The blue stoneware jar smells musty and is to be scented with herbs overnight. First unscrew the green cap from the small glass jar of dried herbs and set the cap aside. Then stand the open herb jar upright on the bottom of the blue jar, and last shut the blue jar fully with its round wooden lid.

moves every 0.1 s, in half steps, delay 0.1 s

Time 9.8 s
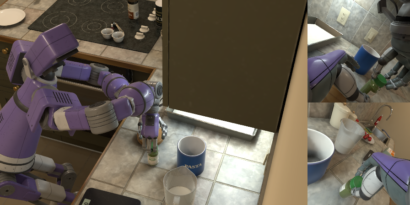C542 R498820540499600500487500401030t515524624i522568626m503569625r488563622e456752511 L496825558504542409400500496074t515498624i521409625m504409625r488408622e433826663

hold
Rm502484494 L500506488t500498500i500502500m500502500r500502500
L500512474t500494500i500506500m500505500r500505500e508494482
L500520456m500505500r500505500e516482472
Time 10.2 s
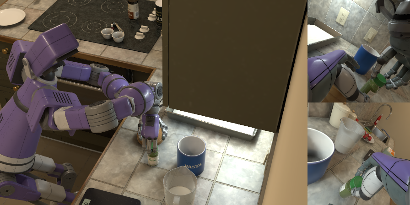C542 R498820540500600500487500401030t515524624i522568626m504569625r488563622e455752511 L496826556504542409400500496072t515497624i521410625m504410625r488409622e434826661

L500524446502500500500t500495500i500506500m500505500r500505500e520476464
L500524446t500495500i500505500m500505500r500505500e518478460
L500520454t500495500i500505500m500505500r500505500e512484464
L500516464t500495500i500505500m500505500r500505500
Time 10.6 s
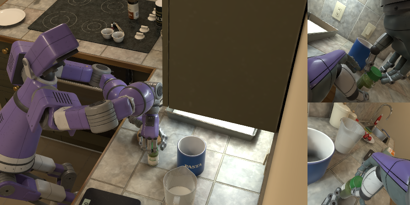C542 R498820540500600500487500401030t515524624i522568626m504569625r488563622e456752511 L497831546504543410400500496058t515490624i521418625m504416625r488416622e437821654

L500514474t500496500i500505500m500505500r500505500
L500508486t500496500i500505500m500505500r500505500
L500502496500500500500t500496500i500505500m500505500r500505500
Lt500496500i500505500m500505500r500505500
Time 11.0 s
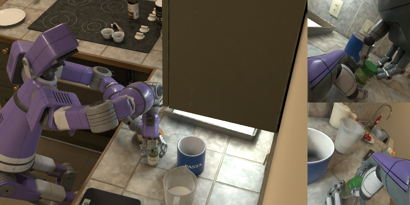C542 R498820540500600500487500401030t515524624i522568626m504569625r488563622e456752511 L497833541504543410400500496046t515485624i521424625m504423625r488422622e437822650

Lt500496500i500505500m500505500r500505500
Lt500496500i501500500m500505500r500505500
Lt500496500i500499500m500501500r500505500
Lt500492499i500505499m500502499r500505500
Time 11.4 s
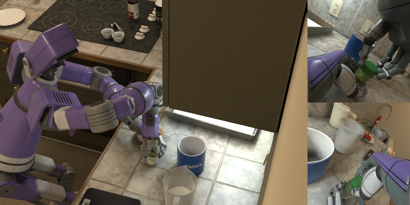C542 R498820540500600500487500401030t515524624i522568626m504569625r488563622e456752511 L497833541504543410400500496039t515481624i521426625m504427626r488429622e437822650

Lt502477494i499515497m500507497r500503500
Lt503463487i499522494m500512496r500506498
Lt504460484i499523493m500513496r500507498
R500500500500498500500 Lt504460484i499524493m501514496
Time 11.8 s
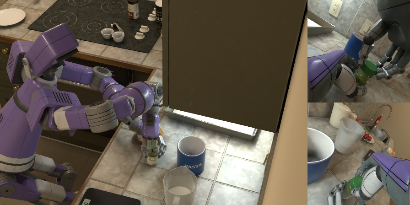C542 R498820540500600500487500401030t515524624i522568626m504569625r488563622e456752511 L497833541504543410400500496035t516478624i521428625m504428625r487431621e437822650

R498500500500482500500e488486502 Lm501514496
R498500502500466500500
R498500502500456500500
R500500502500454500500
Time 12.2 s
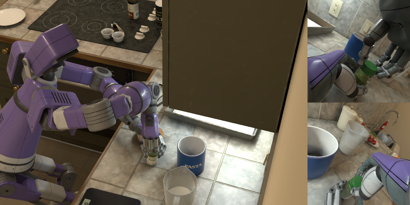C542 R498820541500600500507500400030t519523624i522568626m504568625r488563622e453750510 L497833541504543410400500496035t517479624i521429625m504429625r487433621e437822650

R500500500500454500500 Lt501459483r501505499
R498500502500454498500t496538484
R498500502502454498500
R498500502502456500500t491538485m501488495
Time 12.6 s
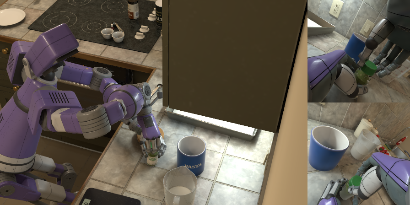C542 R497820541500600499539499408028t525524624i520568626m504566624r488563622e449753503 L497833541505543410400500495034t519479625i520430625m504430624r487434621e437823650

R500500502500470500500
R500500502t488538484 Lt498459483m501511497
hold
hold
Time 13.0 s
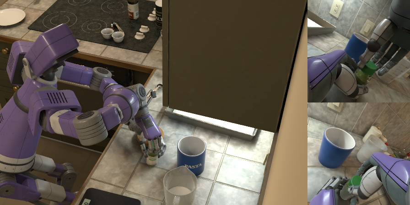C542 R497820541500600499550499413028t524524624i520568626m504566624r488563622e447754501 L497833541505543410400500495034t519479625i520430625m504430624r487434621e437823650

R498500500502484500500t487538484
R498500500502470500500 Lt497458483
R498500500500466500500
R498500500500468500500
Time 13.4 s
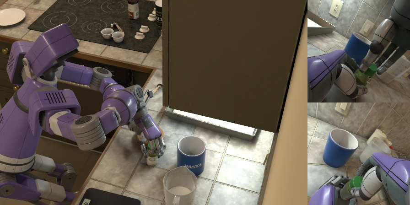C542 R497820541500600500563499422030t509524623i522567626m505571625r488563622e445758497 L496833541504543410400500496034t515479625i521430625m504429625r487432621e437823650

R500500500500478500500t504537486i498477491m500482493
Rt508536486m500481492r500494498
Rt510537486
hold
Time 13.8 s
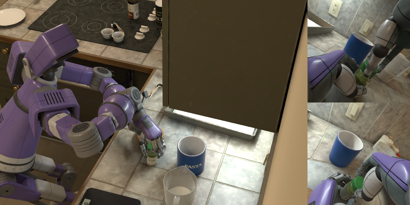C542 R497820541501600500570499429030t507523623i521566625m505570625r487560621e443761494 L496833541504543410400500496034t514479624i521430625m504429625r487431621e437822650

R498500498500500500500t510536488i499480493m500485495r500501500 Lt501462485i500520494m500511497
R498500498500490502500t509530491i499484494m500487495r500503501 Lt500468489i500516495m500509498r501505499
R498500498500480502500t509526493i499486496m500488496 L504500504500502502500t499472491i499514496m500508498r501504499
R498500498500470500500t507523495i498488497r500499500 Lt499475493i499512497m500507498
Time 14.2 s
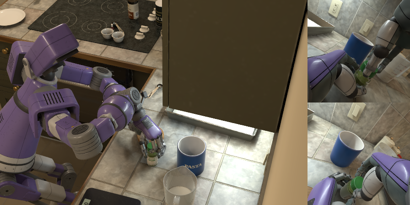C542 R497820541500600500575500434031t512522624i522566625m505569625r487562622e442764492 L497833541503543410400500497035t513480624i522430625m504429625r488431622e438822650

R498500498500464500500t505521495i498489497m500489496e480558466 L502502502500502500500t499477494i499510497r500503499
R498500498500460500500t502519496i499489497m500491497r500499499 Lt500479495i499509498m500506499
R498500500500460500500t500518496i499490497r500501500e478562472 L502502502498502500500t500481495i499508498
R498500502498460500500t498517496m501493497e466516478 Lt500481496m500505499r500502500
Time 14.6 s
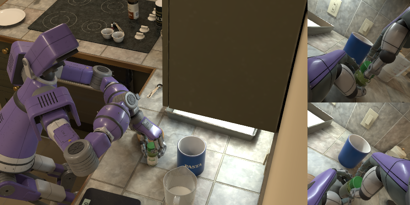C542 R497820541500600500590500457031t516522625i521567626m504568624r487561621e438777485 L497833541502543410400500498036t513480624i521430625m504429625r487431621e438821651

R498500500498458500500t498516496i499491497r501500500 L500500502500504500500t500482496i500507498
R496500498500460500500t498515497m501493498
R496500498502462500500i500491498r500499500 L502502502
R496500498500452500500 L502502502500504500500t501482496m501504499
